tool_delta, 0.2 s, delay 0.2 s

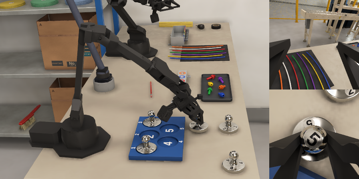R 178 742 1275, 44 89 16, 34 0 -94, 25. L 179 519 2137, 80 14 -58, -57 -9 -82, 66. Camera 777, -3 42 91, 100 8 0

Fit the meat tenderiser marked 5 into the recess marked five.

R485494440500502496490 L500500500500500500500
